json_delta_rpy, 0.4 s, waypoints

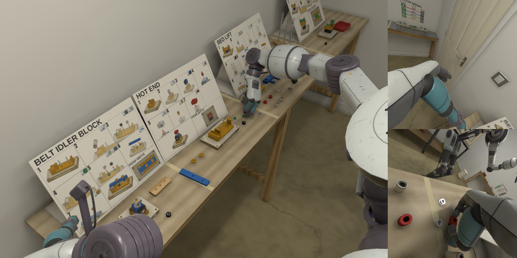R 605 -743 2, 30 16 -94, -45 89 1, 12, tips 24 34 133, 26 79 135, 9 54 86. L 697 344 424, 66 -44 -61, -42 -89 19, 119, tips 21 14 152, 30 -130 154, 6 -130 154. Base. Camera 294 543 1017, 31 -69 -65, -91 -41 0

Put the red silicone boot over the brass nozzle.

{"right": {"position": {"x": 0.3, "y": -0.9, "z": 5.2}, "rotation": {"roll": 0.0, "pitch": -0.1, "yaw": 0.0}, "grip": 0.08, "thumb": {"thumb_x": 0.0, "thumb_y": 0.3, "thumb_z": -0.3}, "index": {"index_x": 0.0, "index_y": -1.9, "index_z": 0.0}, "middle": {"middle_x": 0.0, "middle_y": 0.0, "middle_z": 0.5}}, "left": {"position": {"x": 0.2, "y": -0.4, "z": -0.1}}, "base": {"forward": 0.0, "left": -0.2, "turn_left": 0.0}}
